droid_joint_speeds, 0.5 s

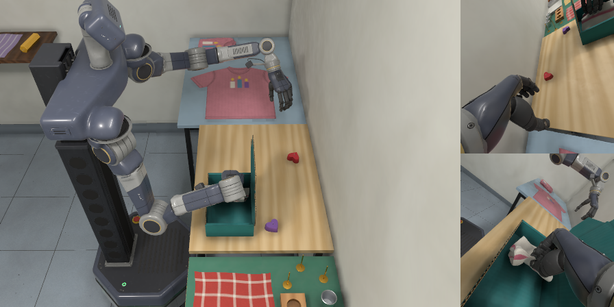R joints 30 25 -22 95 61 -112 -71, 414 -143 82, -1 15 -99, 1 99 15, 0, tips 15 34 124, 21 49 125, 3 50 126, -13 47 122, -28 48 110. L joints 41 73 -59 48 93 -81 -63, 625 277 153, 3 -6 -100, -45 89 -7, 67, tips 15 -6 125, 21 -87 125, 4 -88 126, -12 -88 121, -27 -87 110. Torso joints 548. Base. Camera 427 -1057 1178, 0 71 -70, 100 -1 -1

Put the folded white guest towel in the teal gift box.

[0.20, -0.08, 0.01, -0.21, -0.18, -0.01, -0.43, 1.00, 0.000, 0.000, 0.000, 0.000, 0.000, 0.000, 0.000, 0.000, 0.000, 0.000, 0.000, 0.000, 0.000, 0.000, 0.000, 0.00, 0.00, 0.00, 0.00, 0.00, 0.00, 0.00, 0.31, 0.000, 0.000, 0.000, 0.000, 0.000, 0.000, 0.000, 0.000, 0.000, 0.000, 0.000, 0.000, 0.000, 0.000, 0.000, 0.000, 0.000, 0.000, 0.000]
